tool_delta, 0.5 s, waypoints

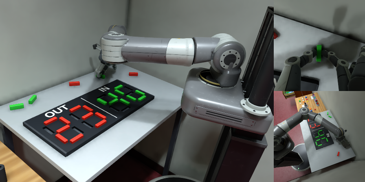R -143 611 1292, -29 94 18, 39 -5 92, 13, tips 0 -21 176, 30 125 157, 0 16 179, -30 120 161. Camera 1439, 5 48 88, 99 -11 0

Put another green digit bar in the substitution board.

R505501487500500500487t500513495i500487510m500481492r500491507
